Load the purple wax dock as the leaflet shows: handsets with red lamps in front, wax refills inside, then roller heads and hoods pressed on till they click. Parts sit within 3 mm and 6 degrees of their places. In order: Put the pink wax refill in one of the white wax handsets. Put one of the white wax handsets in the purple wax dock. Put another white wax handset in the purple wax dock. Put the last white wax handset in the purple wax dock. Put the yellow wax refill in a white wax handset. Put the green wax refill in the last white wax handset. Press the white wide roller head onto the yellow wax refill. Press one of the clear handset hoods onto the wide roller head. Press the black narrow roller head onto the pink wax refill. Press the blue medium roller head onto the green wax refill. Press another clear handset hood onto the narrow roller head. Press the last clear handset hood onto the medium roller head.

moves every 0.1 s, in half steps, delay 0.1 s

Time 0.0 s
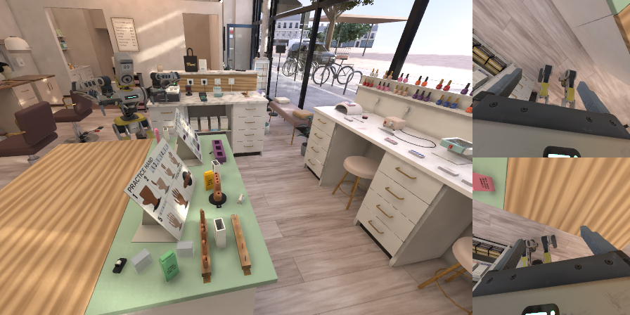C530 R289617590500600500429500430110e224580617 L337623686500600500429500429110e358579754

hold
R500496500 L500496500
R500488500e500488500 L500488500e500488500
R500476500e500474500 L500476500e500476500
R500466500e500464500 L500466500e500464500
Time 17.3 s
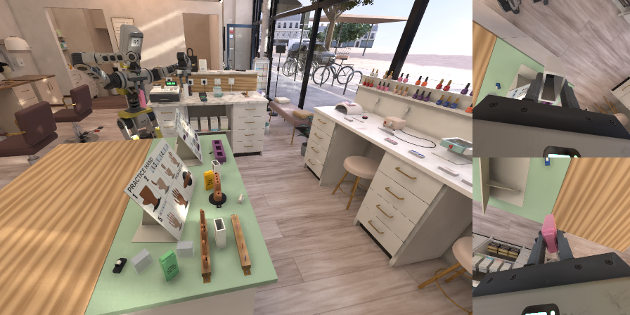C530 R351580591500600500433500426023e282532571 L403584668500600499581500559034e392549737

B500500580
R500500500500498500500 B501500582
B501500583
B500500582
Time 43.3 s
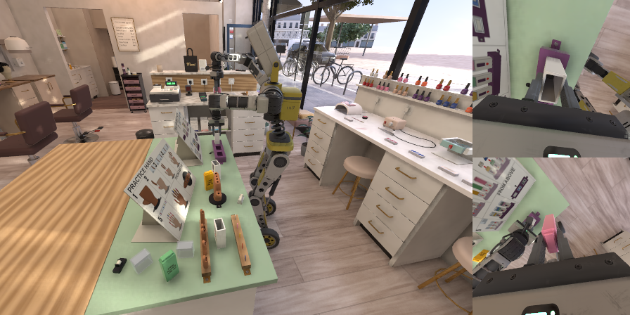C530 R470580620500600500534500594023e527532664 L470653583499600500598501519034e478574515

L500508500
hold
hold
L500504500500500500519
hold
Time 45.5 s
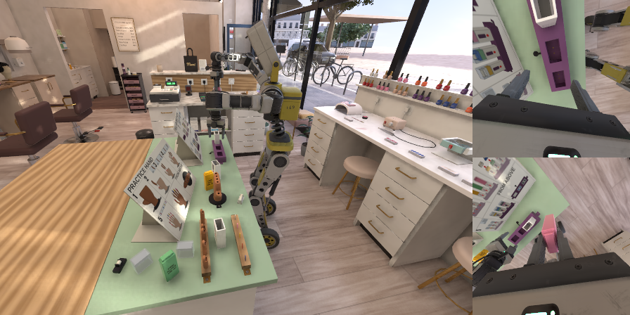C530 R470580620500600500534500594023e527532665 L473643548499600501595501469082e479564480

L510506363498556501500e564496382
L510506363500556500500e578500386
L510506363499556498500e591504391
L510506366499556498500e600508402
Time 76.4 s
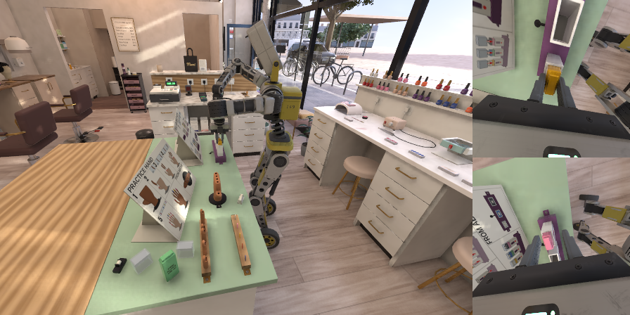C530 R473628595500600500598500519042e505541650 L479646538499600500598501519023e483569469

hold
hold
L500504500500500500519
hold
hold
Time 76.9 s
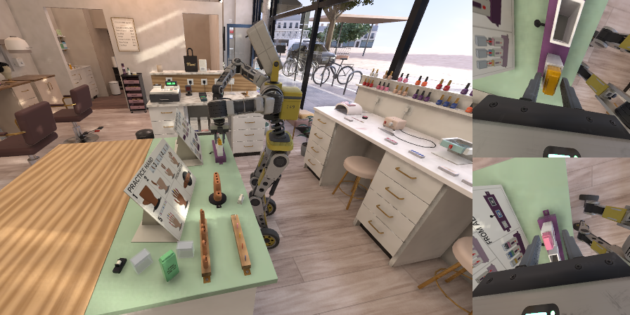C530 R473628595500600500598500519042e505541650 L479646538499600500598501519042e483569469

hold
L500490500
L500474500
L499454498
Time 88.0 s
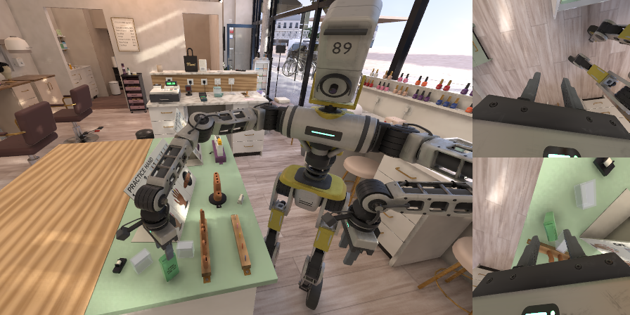C530 R450644344499600500425500567048e473567409 L583632335500600500521500598042e652563320

hold
R500508500
R502516499499502498500
R503528500
R503536500502502499500
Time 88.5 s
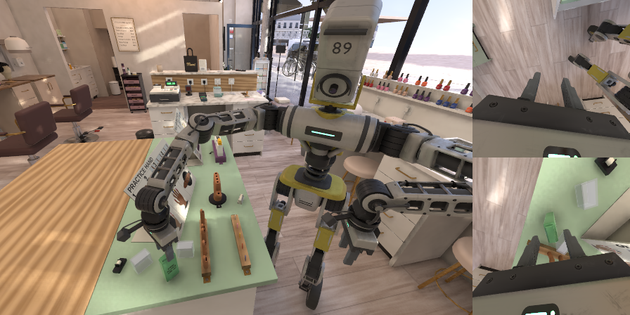C530 R450647344500600499426500567048e473568409 L583632335500600500521500598042e652563320

R500536500
R500530500
R500520500
R500510500498500501460
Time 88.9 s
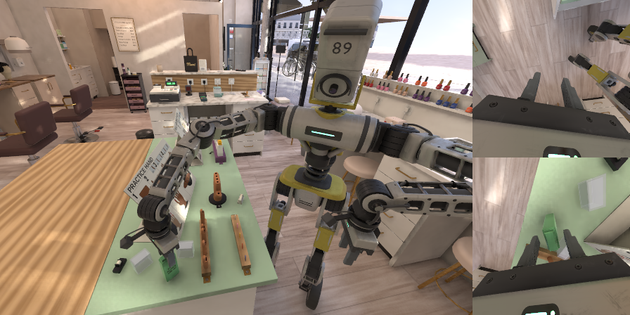C530 R451654344501600500426500568048e474573407 L582632335500600500521500598042e652563320

R500504500498500501460
R500502500500500500464
hold
R500498500
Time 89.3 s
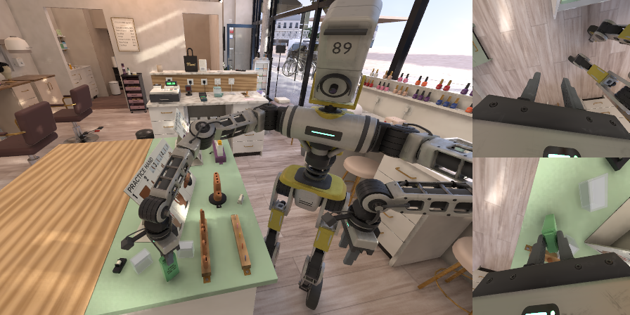C530 R450655344500600500426500568023e474573407 L583632335500600500521500598042e652563320

R500484500
R500462503
R505426512
R515398526e478426548
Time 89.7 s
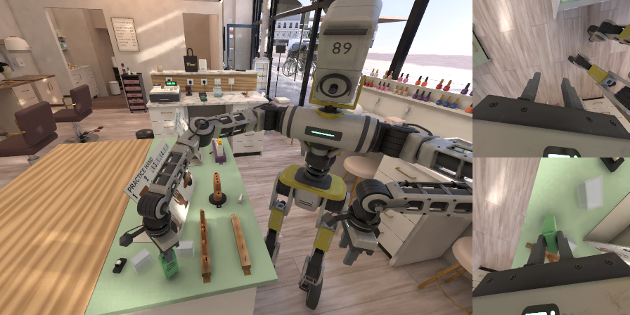C530 R451647345500600500426500568023e472568410 L582632335500600500521500598042e652563320

R529378551
R543376576
R547388589
R547408587
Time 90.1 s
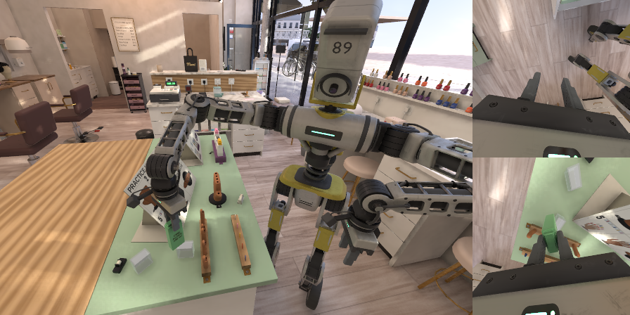C530 R458624357500600499426500568023e468555424 L583632335500600500521500598042e652563320

R537442566
R523472541
R512492519
hold
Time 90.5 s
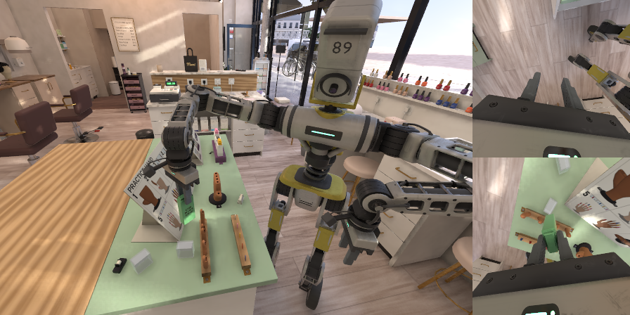C530 R464614369500600500426500568023e465550441 L582632335500600500521500598042e652563320

hold
hold
B499500498
B499500490
B500500480
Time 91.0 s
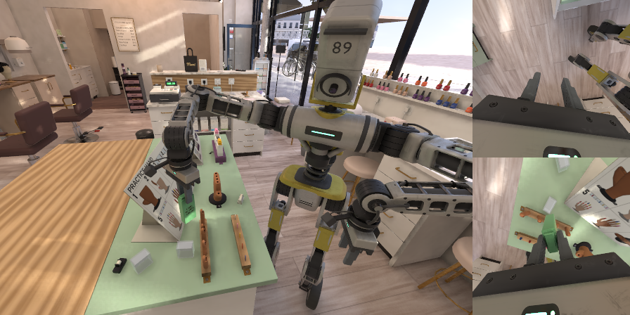C530 R464614370500600500427500568023e466550441 L582632335500600500521500598042e651563320

R497500503 B501500468
B500500458
L498500501 B500500449
R500498503 B500500441
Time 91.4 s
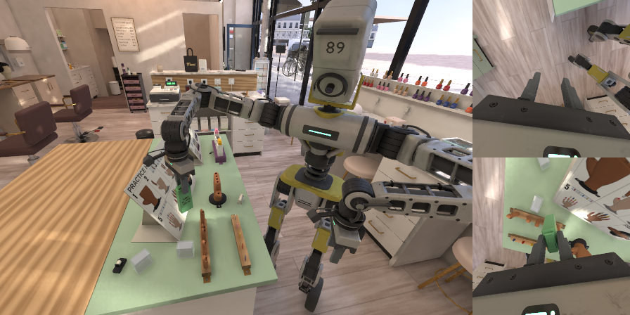C530 R457614386500600500436500577023e468550457 L570632337500600500533500594042e637563313

R500498503500502500500 B500500433
B500500428
L498500501 B500500424
B500500421
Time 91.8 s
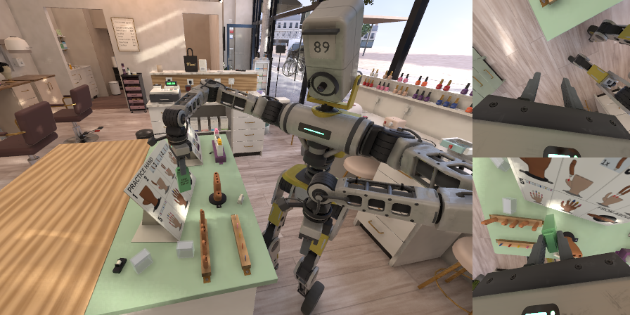C530 R452614412500600500451500587023e474550476 L554632343500600500549500587042e618563308

B500500419
B500500419
B500500421
B500500425
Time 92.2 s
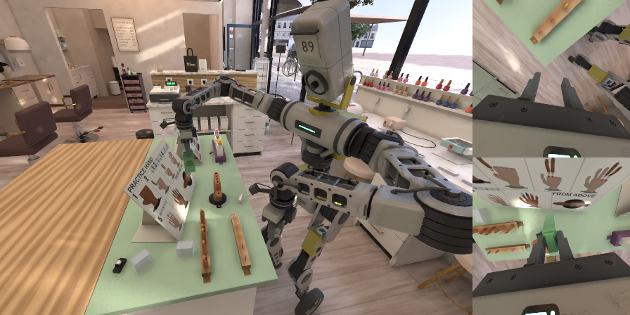C530 R452614450500600500477500597023e492550509 L532632356500600500571500571042e581563306

B500500430
B500500436
B500500444
B500500452
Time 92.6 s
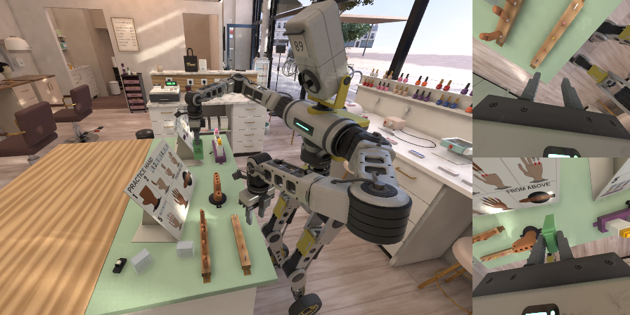C530 R458614477500600500496500600023e510550527 L519632369500600500583500556042e557563310

R500500497 L502500499 B500500462
B500500472
L500500497 B500500483
R497498497 L500500497
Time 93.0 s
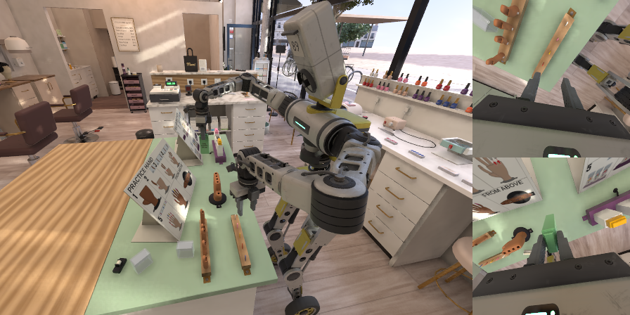C530 R463614488500600500505500600023e518550534 L514632376500600500588500548042e547563314

R497498497500498500500
hold
hold
hold
R502498514500508500500 L487500498500492500500
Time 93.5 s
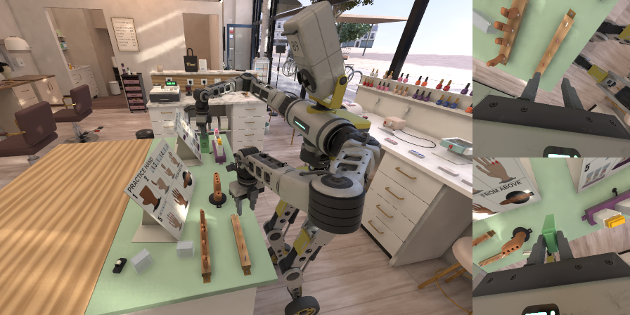C530 R463614488500600500504500600023e518550534 L514632376500600500588500548042e547563314

R505498533500518500500 L471500494500482500516
R510498563500532500500 L444500488500468500500
R515498590500548500500 L418500482500452500500
R518496617500562500500 L392506477500436500500
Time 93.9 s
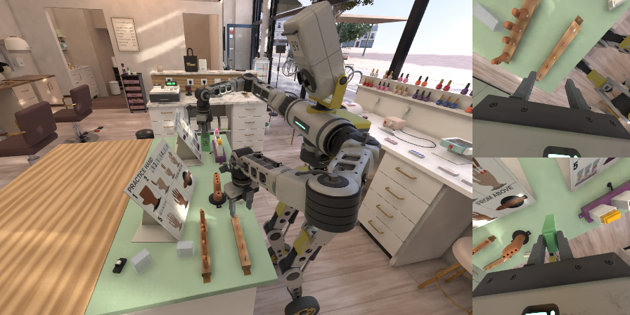C530 R464613495500600500517500599023e522552537 L507632374500600500581500559058e545563315

R522496635502570499500 L374514472500426500500e453506544
R523496642502574499500 L367530470500422500500
R523498642500576500500 L367548470500424503500
R522496640500576500500 L384570474500432503500
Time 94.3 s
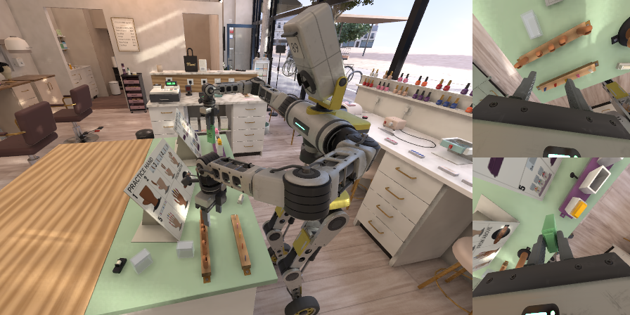C530 R468613522500600500562500579023e536560548 L482636369501600500541499591058e536566324

R522500637502574499500 L404584478500442503500
R519506622503564500500e529514512 L430580484498460501500
R516516597503552500500 L457568490498476501500
R510528566501534502500 L480548496500488503500
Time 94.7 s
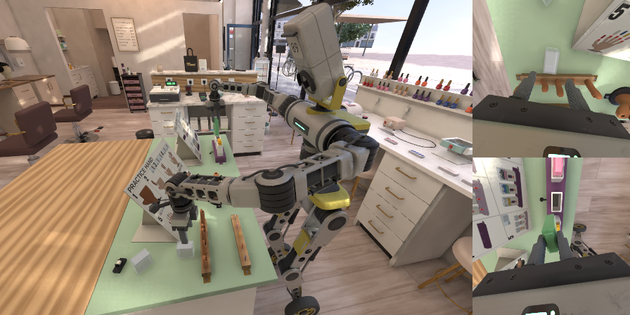C530 R473614553500600500595500532023e546566553 L460653364501600500498500600058e524579341

R506536537500520500500 L493532498500496503500
R502530514 L499514498
R500518506
R500508500
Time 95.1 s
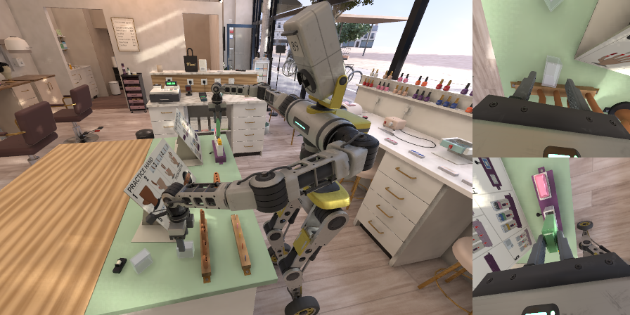C530 R475620560500600500598500519023e546567553 L459659364500600500494500600058e524582343

hold
hold
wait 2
R498504501
R497510503
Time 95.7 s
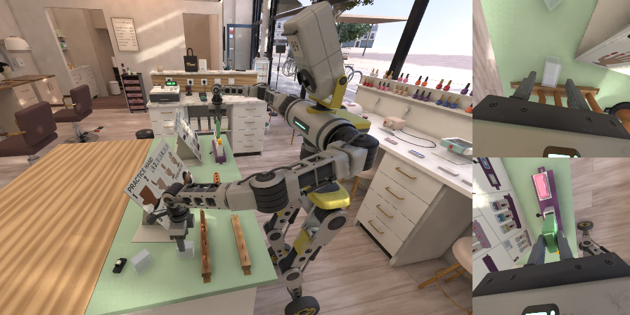C530 R475621560500600500598500520023e546568553 L459659364500600500495500600058e524582343

R498512501
R499512498
R500512500500502500500
R500512500
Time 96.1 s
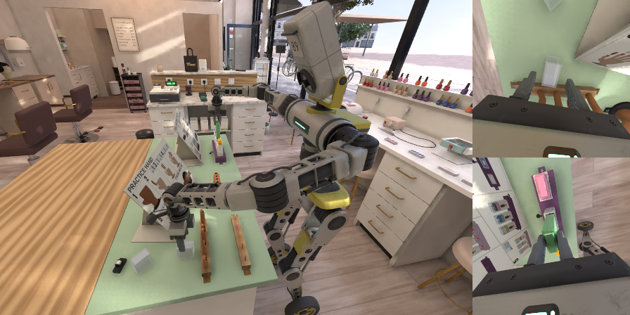C530 R474623561500600500598500520023e546568553 L459659364500600500495500600058e524582343

R500512500
R500512500
hold
R500502500
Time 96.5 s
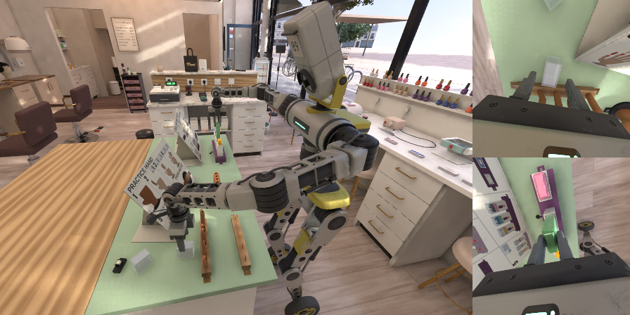C530 R474626561500600500598500519023e546568553 L459659364500600500495500600058e524582343

hold
hold
R500514500
R500530500
R500546500
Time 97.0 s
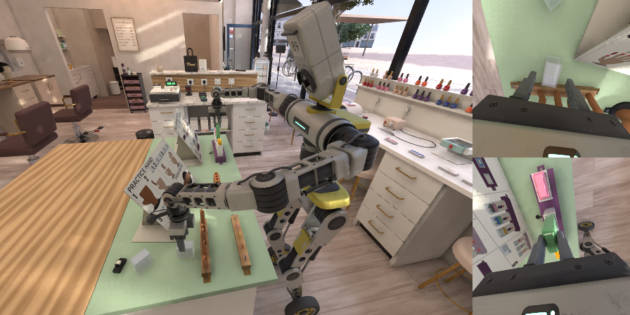C530 R474629561500600500598500519023e545568553 L459659364500600500495500600058e524582343

R500556500
R500558500
R500552500
R500536500
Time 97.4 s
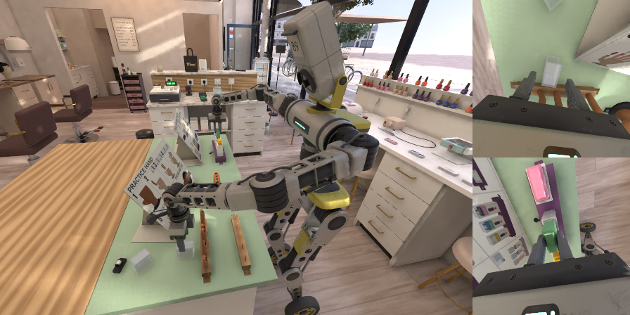C530 R474639561500600500598500519023e544568552 L459659364500600500495500600058e524582343

R500524500
R500514500
R500510500
hold
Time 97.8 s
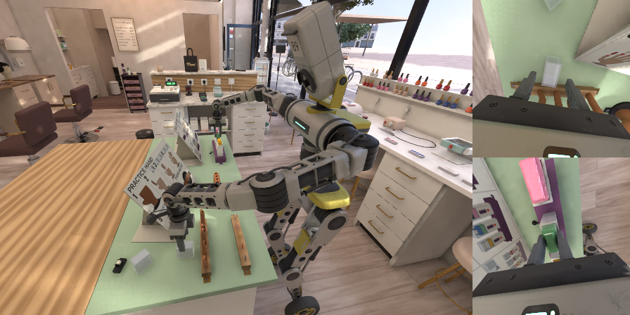C530 R474645561500600500598500519023e542569552 L459659364500600500495500600058e524582343

hold
hold
R500504500500500500519
hold
hold
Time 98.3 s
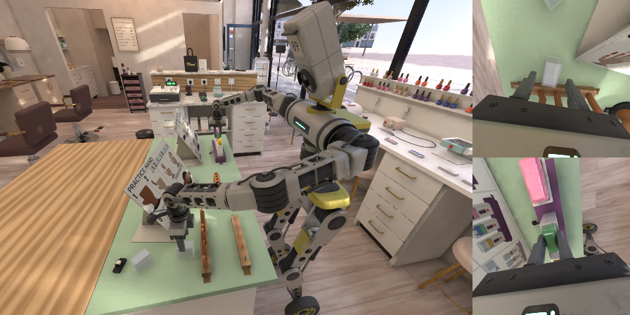C530 R474646561500600500598500519035e542569552 L459659364500600500495500600058e524582343

hold
R500488500
R500472500
R500458500
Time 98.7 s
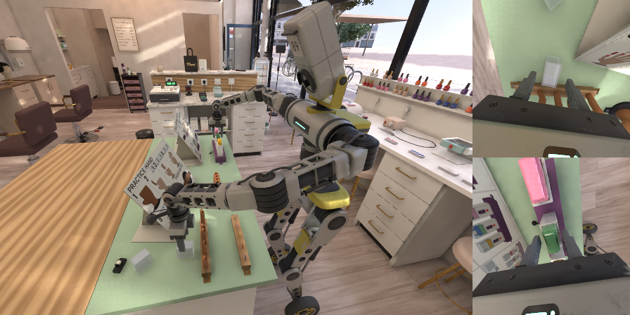C530 R474645561500600500598500519042e542569552 L459659364500600500495500600058e524582343

R502452499
R505462488
R510482469500502500500
R518496442500506500506
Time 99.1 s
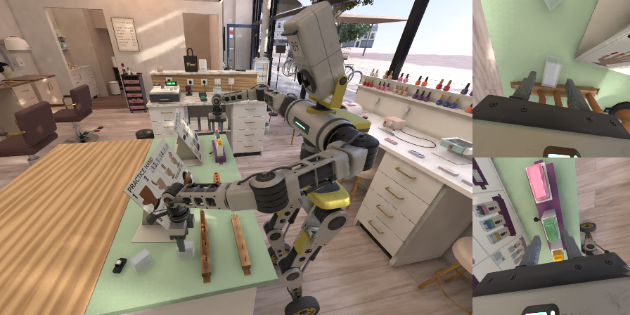C530 R474636560500600500598500519042e545569553 L459659364500600500495500600058e524582343

R526500411500510500500
R534500385500512500500
R540500369500514500500
R541502365499514498500
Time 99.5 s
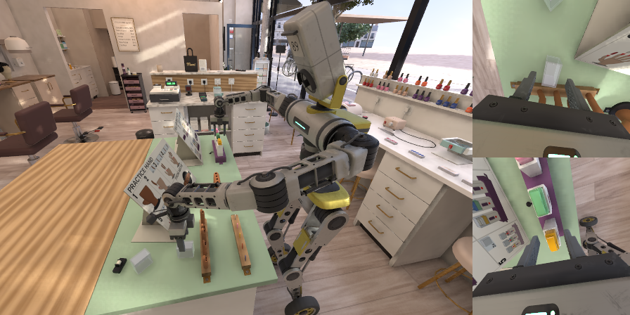C530 R480636542500600501599500512048e550571554 L459659364500600500495500600058e524582343

R541504362499514498500
R542512360499514498500
R542520360497514500500
R540530361497514500500
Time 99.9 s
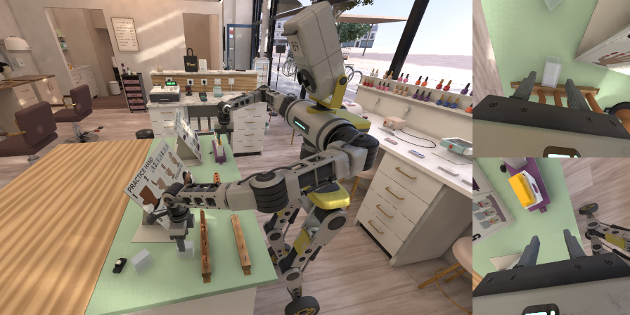C530 R490637509500600501600500501048e544569552 L459659364500600500495500600058e524582343

R542542360499514498500e404478454
R542550360499514498500e386480437
R541550362500514500500e379492414
R543554358497514500500e381508397
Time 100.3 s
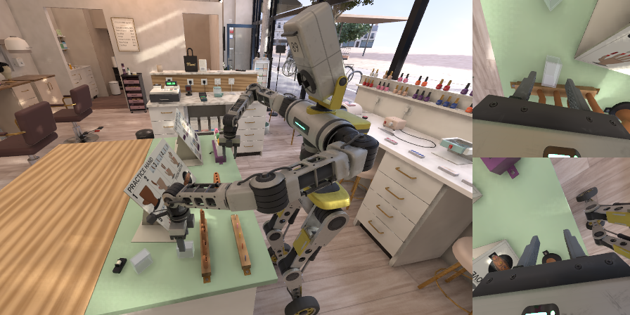C530 R497645484500600501600500492048e527566544 L459659364500600500495500600058e524582343

R542556360497514500500e389528377
R540554364497514500500e406538369 Le502500499
R538552373498512501500
R531548393498510501500 L500500500
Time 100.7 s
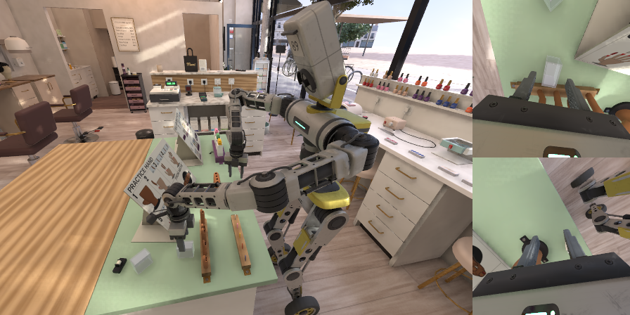C530 R506656454500600501598500481048e504570519 L459659364500600500495500600058e524582343

R522540419499508498500
R513530451499506498500
R506520479
R500512494
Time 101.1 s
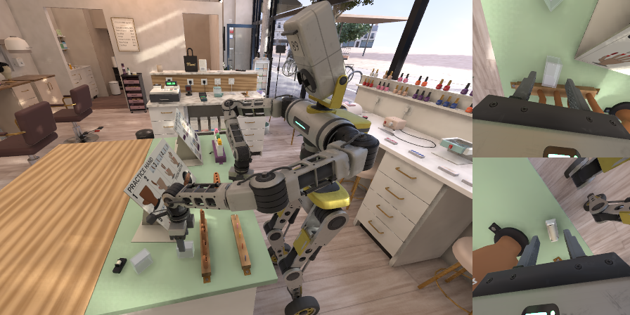C530 R512664437501600501597500475048e497579501 L459659363500600500495500600058e524582343

hold
hold
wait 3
R500508500
R500518500
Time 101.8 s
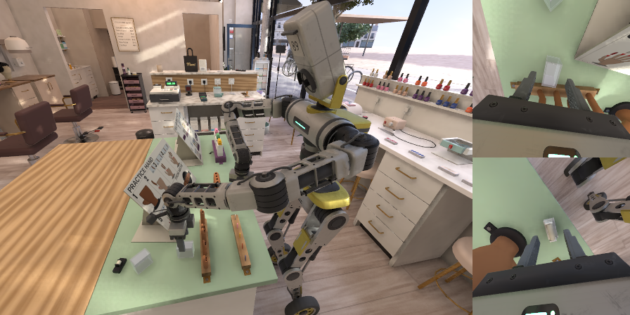C530 R512666436500600500597500475048e497580500 L459659364500600500495500600058e524582343

R501528502
R498534501498502501500
R498536501
R500532500
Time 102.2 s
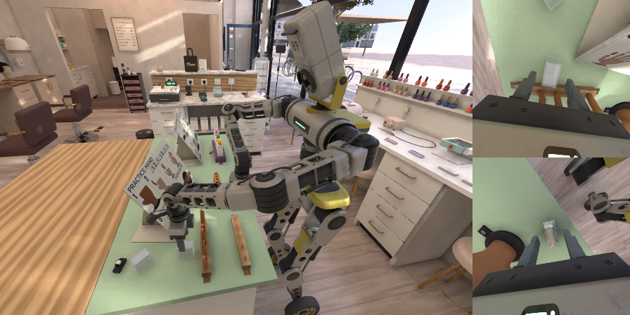C530 R512671436500600500597500475048e498583499 L459659364500600500495500600058e524582343

R500522500
R500510500500500500460e498498491
R500504500500500500460e498496491
R500500500500500500464e500502494
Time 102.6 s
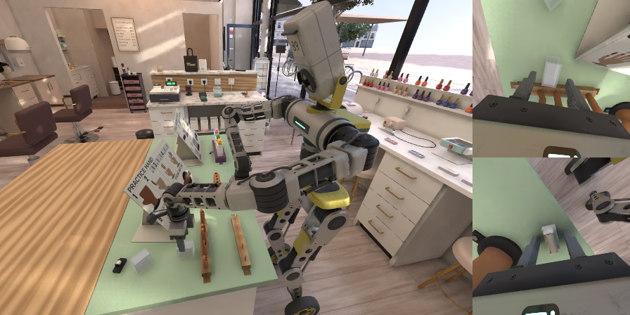C530 R512676437500600500597500474036e498586498 L459659364500600500495500600058e524582343

R500500500
R500498500
R498488504
R495472515501498502500
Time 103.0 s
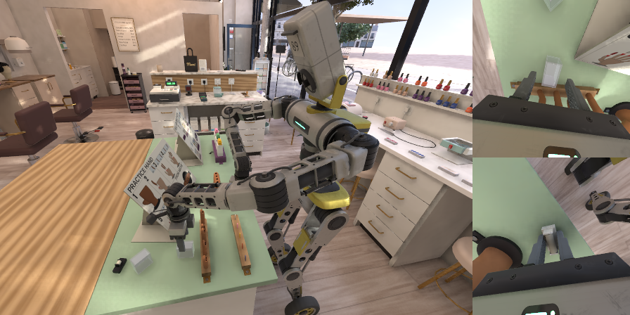C530 R512676437500600500597500474023e498585499 L459659364500600500495500600058e524582343

R487448540501494502500
R479428567500492500500
R467414598500488497500
R461410622502484499500e565422632 Le498500501
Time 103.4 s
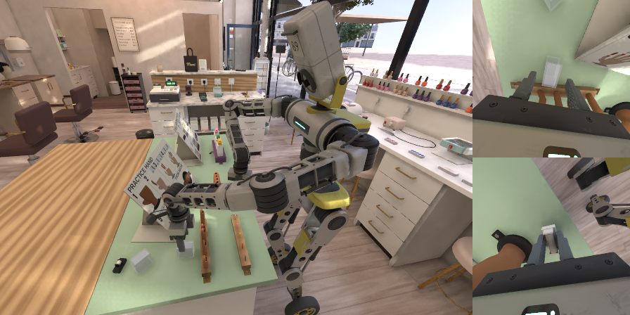C530 R508664447499600500598500479023e502574515 L459659364500600500495500600058e524582343

R459410635502482499500e592434635
R457412639502482499500e615452631
R456414640502482499500
R456420640503482500500
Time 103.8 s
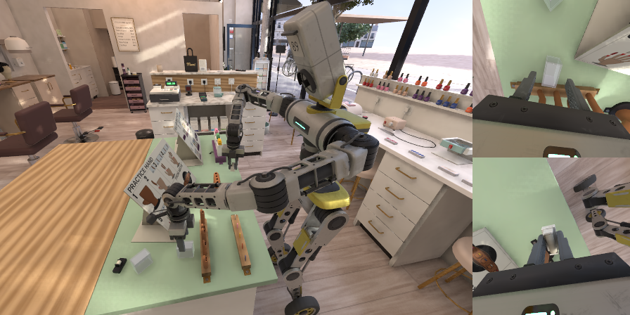C530 R499644476500600499600500491023e525564542 L459659364500600500495500600058e524582343

R454440642503482500500
R454462642502482499500
R454482642502482499500
R454494642503482500500
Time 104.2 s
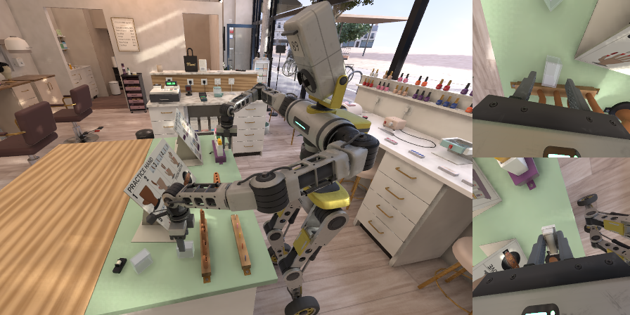C530 R491633501500600499600500503023e542567552 L459659364500600500495500600058e524582343

R456500635503484500500
R459504624503486500500
R468510594503488500500
R479514567503492500500
